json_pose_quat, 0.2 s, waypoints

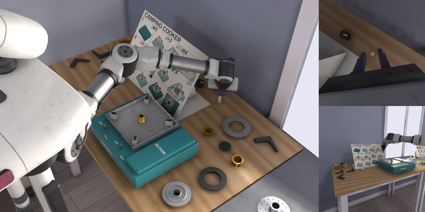R 943 -56 62, 42 28 -87, 55 -83 0, 34. Base. Camera -52 -668 1089, 51 50 -70, 69 -72 -1
{"arm": {"position": [0.943, -0.056, 0.062], "rotation": [0.074, -0.925, -0.279, -0.248], "gripper": 0.034}, "base": [0.000, 0.000, 0.000]}

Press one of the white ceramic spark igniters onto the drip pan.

{"arm": {"position": [0.943, -0.056, 0.063], "rotation": [0.074, -0.925, -0.280, -0.248]}}
